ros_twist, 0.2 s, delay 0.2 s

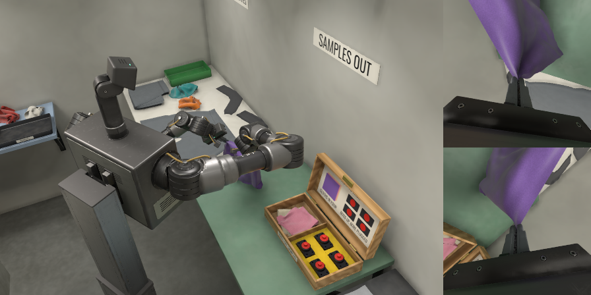R 631 -146 233, 66 11 -74, 51 66 55, 2. L 630 59 233, 66 -11 -74, -50 67 -55, 2. Base. Camera -519 -956 1376, 58 53 -61, 61 -78 -9

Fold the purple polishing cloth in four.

right_twist: {linear: {x: -0.082, y: 0.000, z: -0.059}, angular: {x: 0.01, y: 0.17, z: -0.01}}
right_gripper: {position: 0.000}
left_twist: {linear: {x: -0.079, y: -0.007, z: -0.060}, angular: {x: 0.01, y: 0.12, z: 0.03}}
left_gripper: {position: 0.000}
cmd_vel: {linear: {x: 0.000, y: 0.000}, angular: {z: 0.00}}
